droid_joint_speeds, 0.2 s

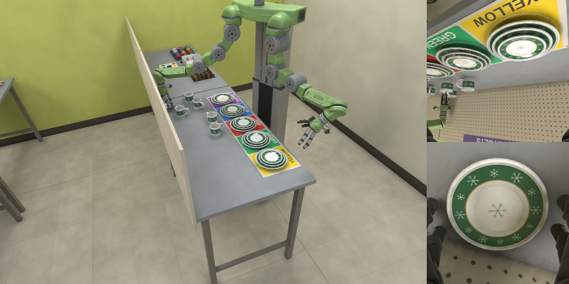R joints 40 36 12 41 145 107 12, 504 -548 853, -1 0 -100, -8 100 0, 126, tips 18 -71 147, 18 71 147, -18 72 147, -18 -71 147. L joints 81 1 72 18 139 165 -109, 259 541 974, 41 -53 -74, 79 61 0, 126, tips 19 101 127, 18 -102 129, -18 -102 128, -18 102 129. Torso joints 787. Base. Camera 1368 1232 1919, -47 -64 -61, -77 63 -7

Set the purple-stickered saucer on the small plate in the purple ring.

[0.00, 0.12, -0.18, -0.12, 0.12, -0.24, 0.25, 0.00, 0.000, 0.000, 0.000, 0.000, 0.000, 0.000, 0.000, 0.000, 0.000, 0.000, 0.000, 0.000, 0.00, 0.01, -0.01, 0.00, 0.00, 0.00, 0.00, 0.00, 0.000, 0.000, 0.000, 0.000, 0.000, 0.000, 0.000, 0.000, 0.000, 0.000, 0.000, 0.000, 0.000, 0.000, 0.000, 0.00]
